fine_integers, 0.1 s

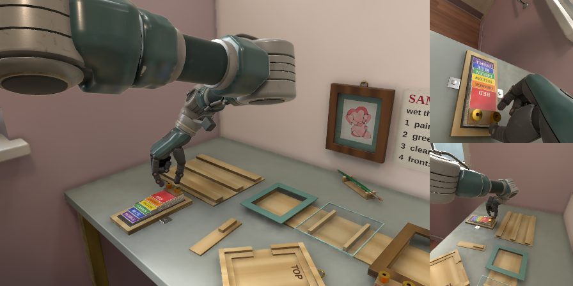R 485 -296 57, 2 1 -100, -15 99 1, 13, tips 15 27 125, 15 67 125, 6 44 74, -10 40 66, -22 39 59. Base. Camera -308 -279 449, 92 -17 -35, -19 -98 -4
48452,-29619,5668,-2348,31158,169,1279,1505,2727,12467,1526,6656,12522,643,4355,7395,-1024,3998,6579,-2167,3895,5906,0,0,0

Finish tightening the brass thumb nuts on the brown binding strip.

48555,-29511,5565,-10085,29605,119,1255,1557,2681,12395,1519,6620,12515,636,4366,7417,-1030,3996,6592,-2088,3890,5831,11,11,6
